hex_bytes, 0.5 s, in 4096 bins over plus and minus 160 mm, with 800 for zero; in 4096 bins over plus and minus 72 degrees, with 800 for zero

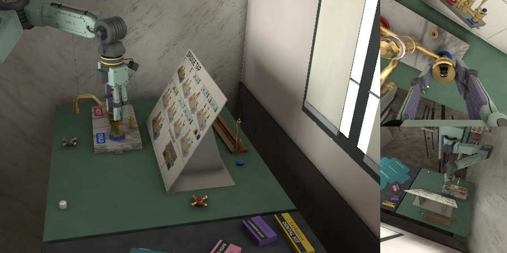R -214 577 1206, 0 100 0, 65 0 -76, 47. Base. Camera 1456, 1 46 89, 100 -2 0

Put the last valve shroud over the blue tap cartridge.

7FA80593A800800800AB0800800800
